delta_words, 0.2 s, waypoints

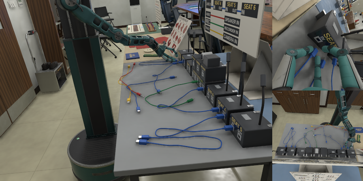R 239 482 1528, 82 55 -18, 9 -42 -90, 30, tips 0 -23 152, 20 12 152, -20 11 153. Base. Camera 508, -4 43 90, 99 10 0

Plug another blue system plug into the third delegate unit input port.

R down 5 tipaway 0 close 8t500505500i495497500m504497500 B500500500
